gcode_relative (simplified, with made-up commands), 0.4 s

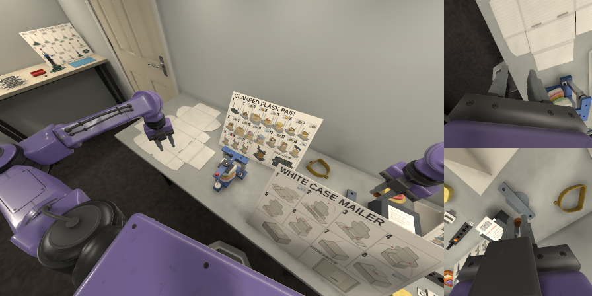R 493 -387 188, 0 -1 -100, 71 70 -1, 14. L 401 400 181, 0 0 -100, 72 -69 0, 39. Base. Head 22 52. Camera 120 29 672, 57 24 -79, 38 -92 0

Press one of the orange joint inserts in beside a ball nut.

T1 G91 G1 X19.0 Y95.3 Z4.0 A0.1 B0.1 C13.2 S0.0
